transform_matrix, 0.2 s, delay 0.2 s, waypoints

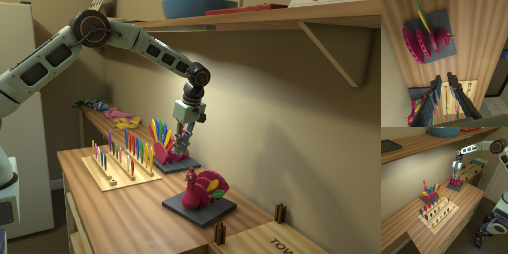R 617 66 1061, -6 25 -97, -97 -25 0, 20. Base. Camera 136 -848 1436, 48 84 -27, 87 -49 3
matrix: 0.246 -0.967 -0.063 0.617 -0.933 -0.253 0.254 0.066 -0.262 -0.004 -0.965 1.061; gripper: 0.020
base: 0.000 0.000 0.000

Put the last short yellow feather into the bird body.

matrix: 0.279 -0.957 -0.083 0.577 -0.921 -0.291 0.261 0.158 -0.273 0.004 -0.962 1.051
